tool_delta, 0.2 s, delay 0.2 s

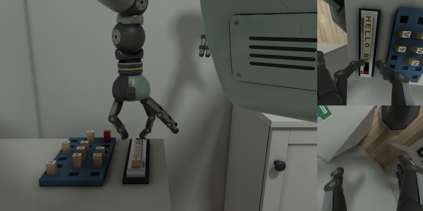R 204 80 961, 0 100 0, -62 0 -78, 126, tips 0 -75 145, 23 74 147, 0 74 147, -23 74 147. L -60 257 653, 4 100 -4, -100 4 -2, 26, tips 0 23 145, 23 -103 129, 0 -21 147, -23 -103 129. Base. Camera 325, 0 27 96, 100 -1 0

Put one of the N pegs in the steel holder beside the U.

R500501500500500500500 L502589487500497500499t500500500i500500500m500501499r500500500 B500500500
